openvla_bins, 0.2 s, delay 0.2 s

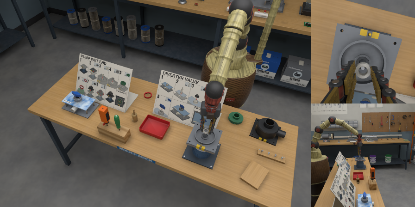R 265 131 1306, 2 69 73, -99 -11 12, 28. Base. Camera 1259, -2 -69 -72

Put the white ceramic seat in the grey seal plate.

128 130 129 128 128 128 32 128 128 128
